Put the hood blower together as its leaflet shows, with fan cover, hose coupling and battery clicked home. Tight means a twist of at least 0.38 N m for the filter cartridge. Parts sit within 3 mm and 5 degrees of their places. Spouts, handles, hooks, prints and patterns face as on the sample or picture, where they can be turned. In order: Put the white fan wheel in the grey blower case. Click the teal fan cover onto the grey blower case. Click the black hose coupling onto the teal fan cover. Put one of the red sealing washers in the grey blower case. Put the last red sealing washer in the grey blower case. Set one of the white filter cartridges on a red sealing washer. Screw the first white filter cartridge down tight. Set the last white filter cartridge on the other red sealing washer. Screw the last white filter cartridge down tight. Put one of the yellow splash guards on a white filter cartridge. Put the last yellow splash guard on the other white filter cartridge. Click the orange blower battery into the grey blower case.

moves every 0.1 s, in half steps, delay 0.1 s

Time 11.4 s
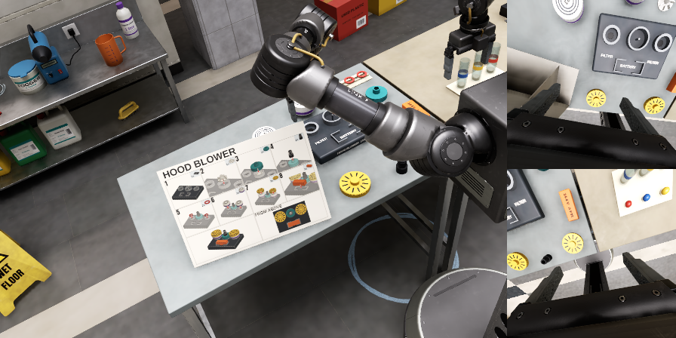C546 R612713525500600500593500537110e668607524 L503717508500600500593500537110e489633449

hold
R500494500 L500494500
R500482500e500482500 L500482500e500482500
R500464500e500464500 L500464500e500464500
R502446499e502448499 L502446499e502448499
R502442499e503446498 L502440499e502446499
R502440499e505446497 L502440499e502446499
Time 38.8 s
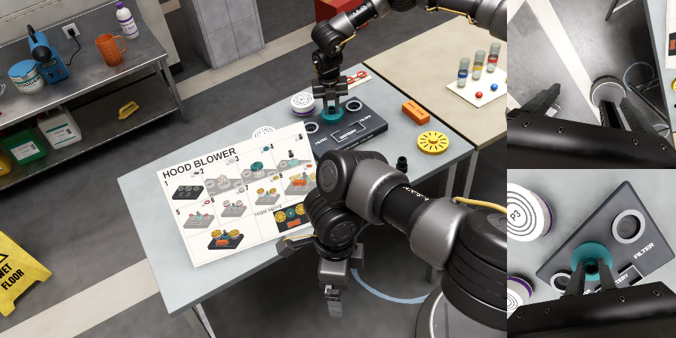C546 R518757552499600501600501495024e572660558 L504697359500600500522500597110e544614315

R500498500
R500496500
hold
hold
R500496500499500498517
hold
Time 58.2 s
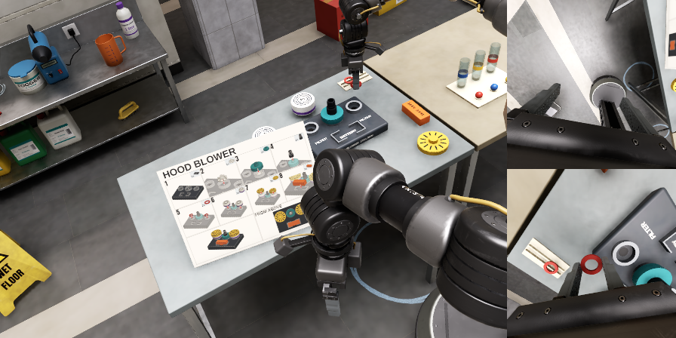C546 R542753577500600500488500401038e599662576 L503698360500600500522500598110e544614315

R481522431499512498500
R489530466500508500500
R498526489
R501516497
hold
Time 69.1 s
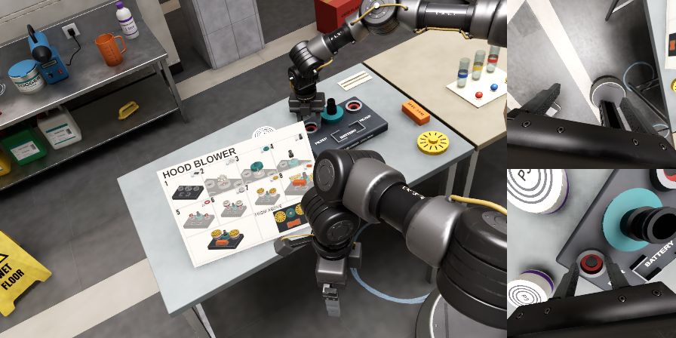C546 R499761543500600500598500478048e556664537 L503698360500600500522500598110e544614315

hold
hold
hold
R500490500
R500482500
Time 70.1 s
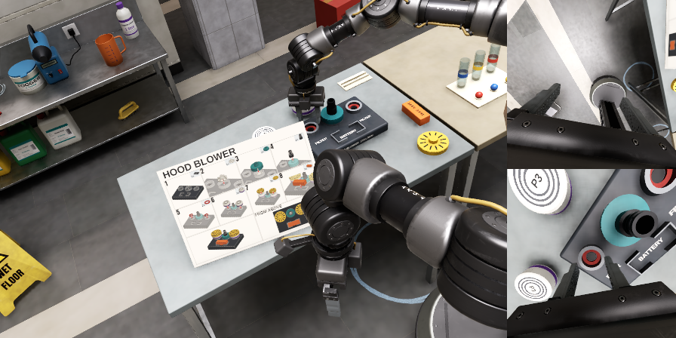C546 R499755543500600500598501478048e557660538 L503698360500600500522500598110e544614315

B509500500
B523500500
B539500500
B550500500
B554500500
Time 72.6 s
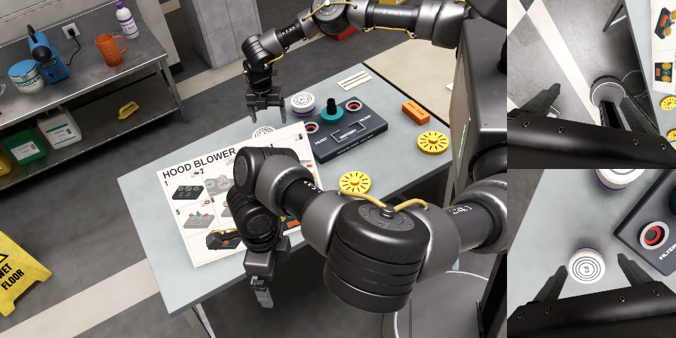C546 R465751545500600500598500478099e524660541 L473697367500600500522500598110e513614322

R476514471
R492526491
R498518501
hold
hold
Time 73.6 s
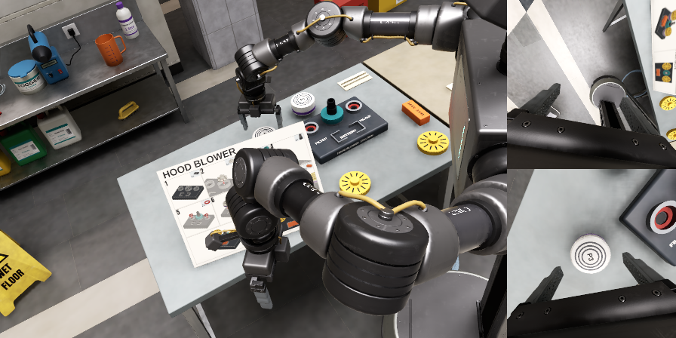C546 R460753540500600500598500478110e520663532 L473698367500600500522500598110e513614322

R498548501
R497552499
R500548500
R501538502
R500520500
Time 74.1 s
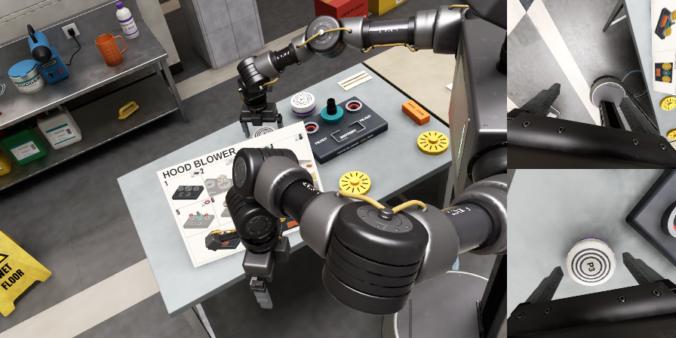C546 R460764540500600500598500478110e519671529 L473698367500600500522500598110e513614322

hold
hold
R500500500500500500460
R500500500500500500460
R500500500500500500460
hold
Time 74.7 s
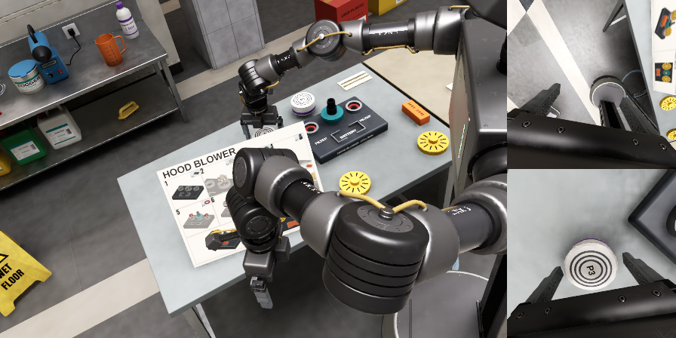C546 R460766540500600500598500478103e518673528 L473698367500600500522500598110e513614322

R500500500500500500460
R500500500500500500490
R500500500500500500490
R500500500500500500490
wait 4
R503480501500498500500
R511460502500494500500
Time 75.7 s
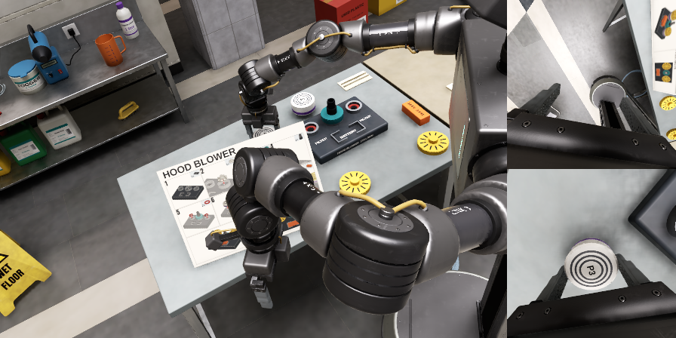C546 R460766540500600500598500478085e518673528 L473698367500600500522500598110e513614322

R537438504500488500500e528434578
R567430503500482500500e553426612
R593428506498476501500e573424624
R608436507497474499500
R615448507499474498500
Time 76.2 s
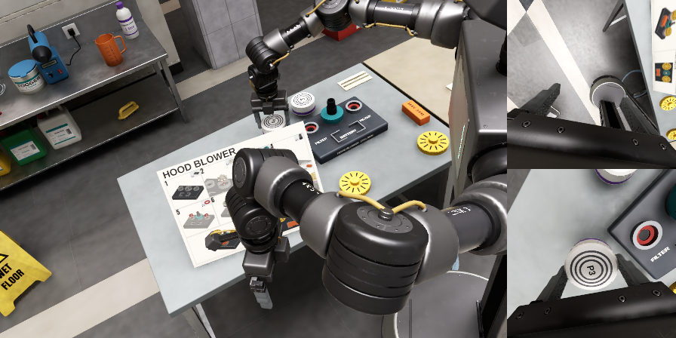C546 R472752541499600500600501491085e527659546 L473698367500600500522500598110e513614322

R617458506499476498500
R613476504501476497500
R602494505499478498500
R570514504499484498500
R534524504499490498500
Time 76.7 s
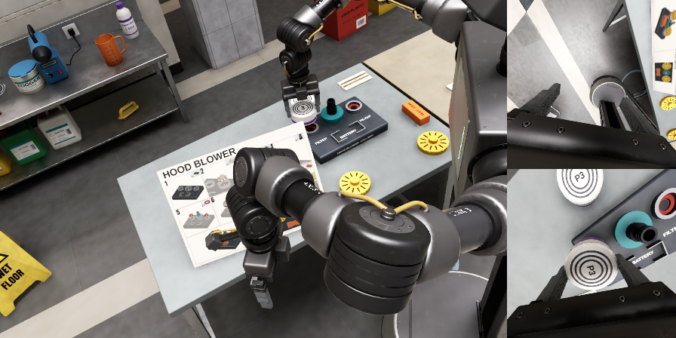C546 R497745543499600500600501510085e545650567 L473698367500600500522500598110e514614322

R510524501
R499516498
hold
R502502499
R503500501
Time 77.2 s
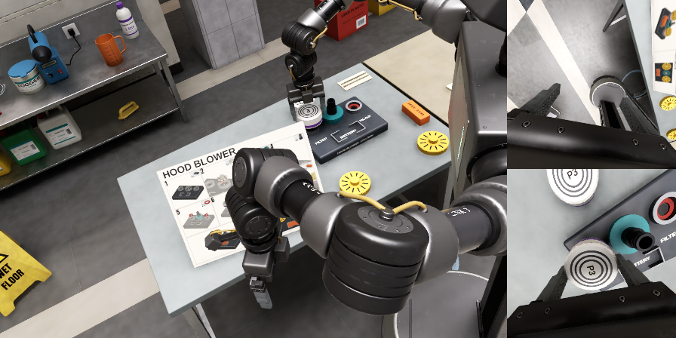C546 R499749543500600500599500513085e547652569 L473698367500600500522500598110e514614322

hold
hold
hold
hold
R499502496
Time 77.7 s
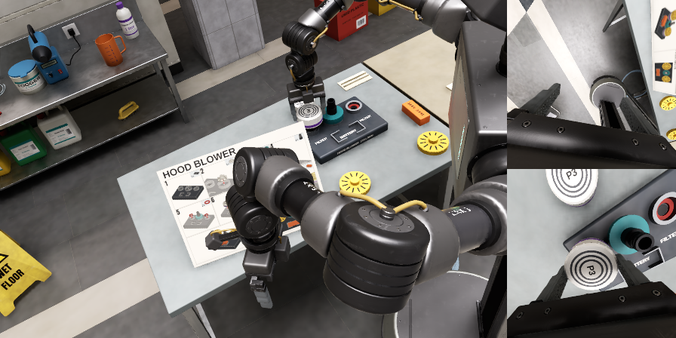C546 R499749543500600500599500513085e547652569 L473698367500600500522500598110e514614322

R498506494
R498510494
R498512497
R499512498
R500512500
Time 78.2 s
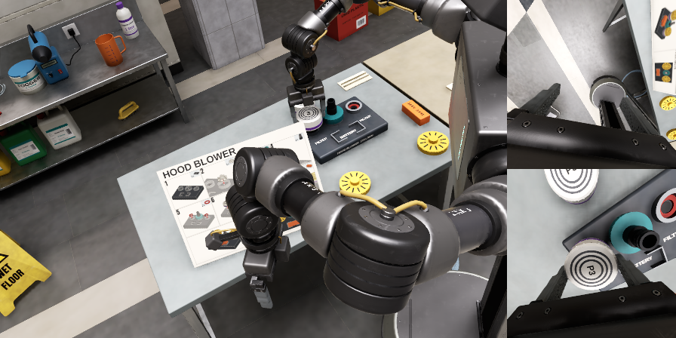C546 R499751542500600500599500513085e546654568 L473698367500600500522500598110e514614322

R502510499
R502508499
R500506500
hold
hold
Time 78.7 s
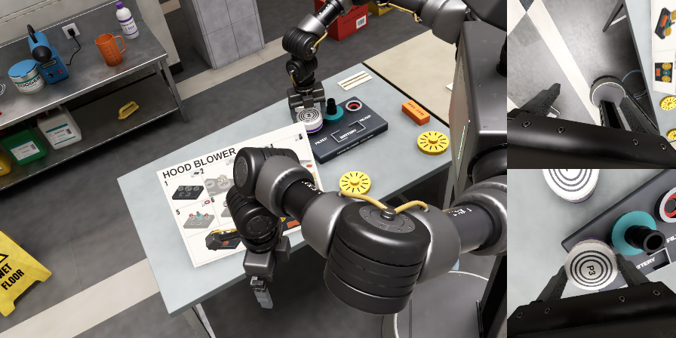C546 R499753542500600500599500513085e546655568 L473697367500600500522500598110e514614322

R500504500
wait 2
R500504500500542500500
R500504500500586500500
R501504502500618500500
R501502502500622500500
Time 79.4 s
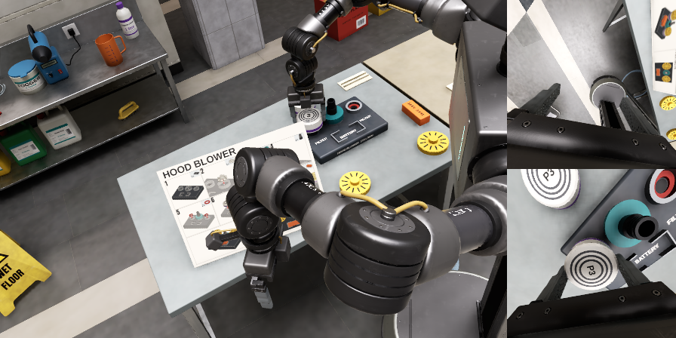C546 R499753542500600500598500480085e546656568 L473698367500600500522500598110e514614322

R501502502500622500500
R503502501500622500500e506514506
R503500501500622500500
R502500499500620500500e501502502
R502500499500620500500e501498502
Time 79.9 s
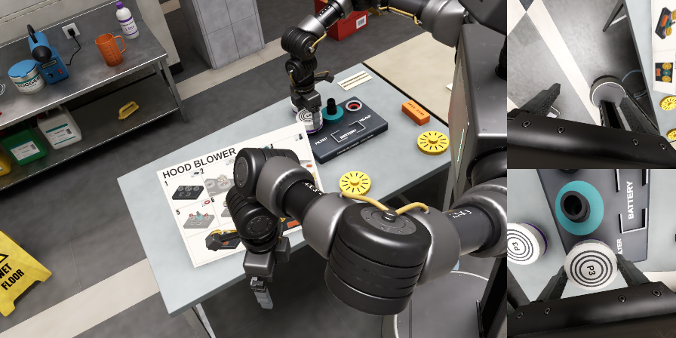C546 R499753542500600500539500408085e547660569 L473698367500600500522500598110e514615322

R503500498500620500500
R503500498500620500500e502504503
R503500498500620500500e501496502
R502500499500622500500
R502500499500620500500
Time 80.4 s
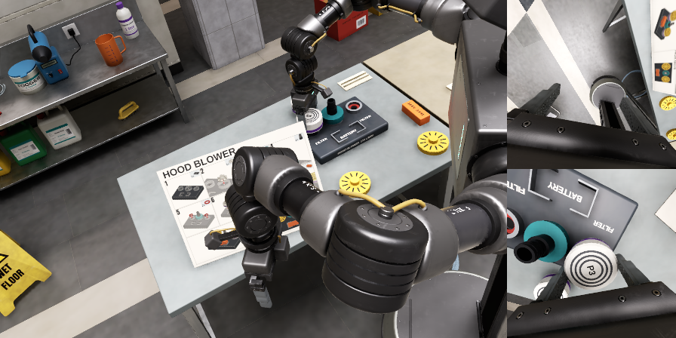C546 R499753542500600500447500415085e547660570 L473697367500600500522500598110e514614322

R502500499500622500500e499500496
R502500499502620499500
R502500499502620499500e498498501
R501500497502620499500e497498499
R501500497502622499500e496492498
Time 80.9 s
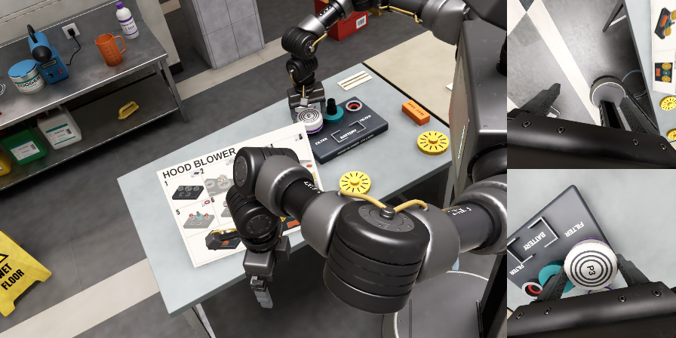C546 R499754542500600500400500496085e547661570 L473697367500600500522500598110e514614322

R501500497500620500500
R499500498500620500500e500500500
R499500498500622500500e499498498
R499500498500620500500
R499500498500620500500e500506500
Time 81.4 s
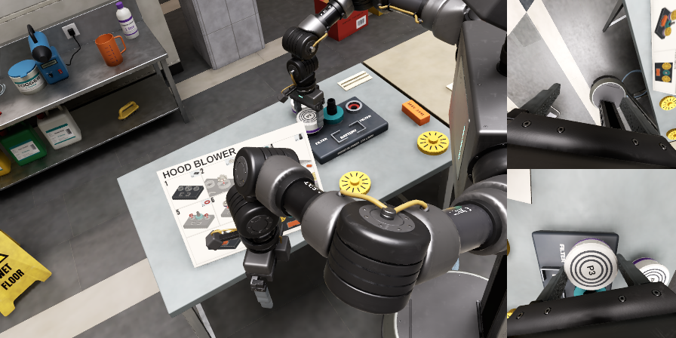C546 R499754542500600500440500580085e547660570 L473698367500600500522500598110e514614322

R497500499500622500500e499498498
R497500499500622500500
R497500499500620500500
R497500499500614500500e499512503
R498500501500578500500
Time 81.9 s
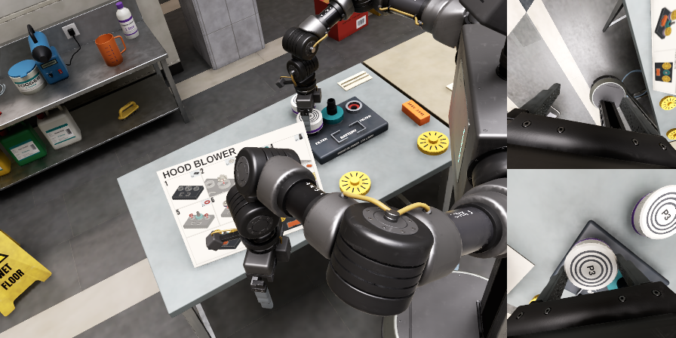C546 R499754542500600500531500595085e548662570 L473697367500600500522500598110e514615322

R498500501500538500500
hold
hold
hold
R498500501500500500513
hold
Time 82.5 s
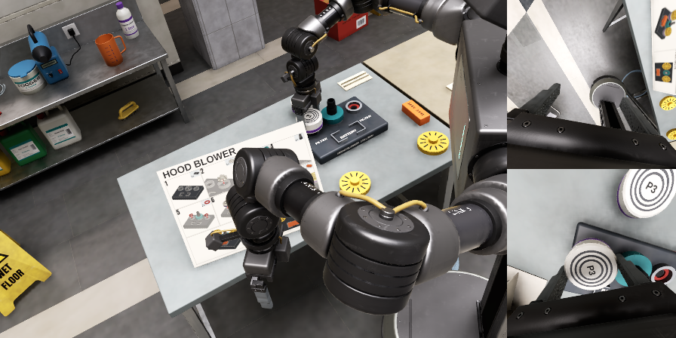C546 R499754542500600500554500584085e548662570 L473698367500600500522500598110e514614322

hold
hold
R502500499499476498500
R502500499499436498500
R500500500500400500500
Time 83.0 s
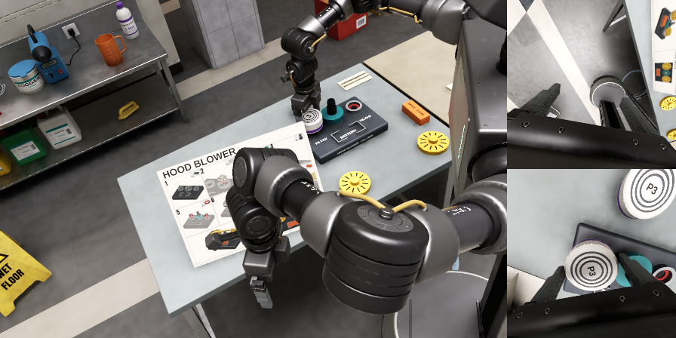C546 R499754542500600500552500586098e547662570 L473698367500600500522500598110e514614322

R500500500500384500500e498478497
R500500500500380500500
R500498500500380500500
R500496500500380500500
R500500500500380500500e494482494
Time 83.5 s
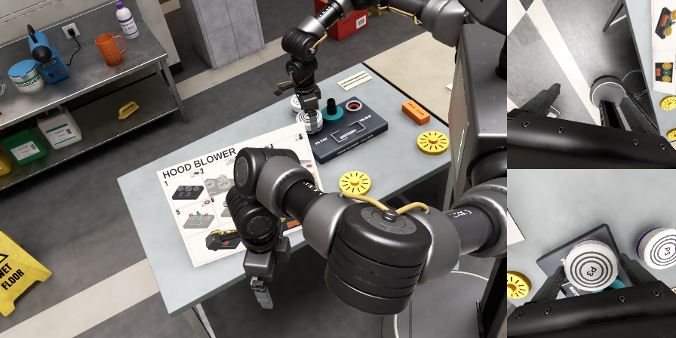C546 R499754542500600500468500595098e547659569 L473698367500600500522500598110e514615322

R500500500500382500500
R500500500500382500500
R502502499500382500500e497482495
R502500499500382500500
R500498500500382500500
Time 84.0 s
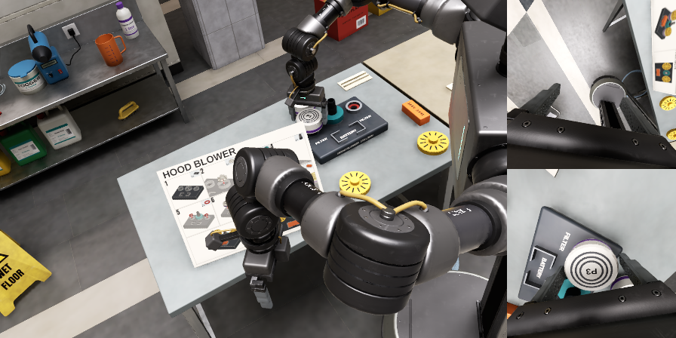C546 R499754542500600500407500537098e546655568 L473698367500600500522500598110e514615322

R500498500500382500500e500498500
R500500500500380500500
R500500500500380500500
R501500502500380500500e500500500
R500498500500380500500
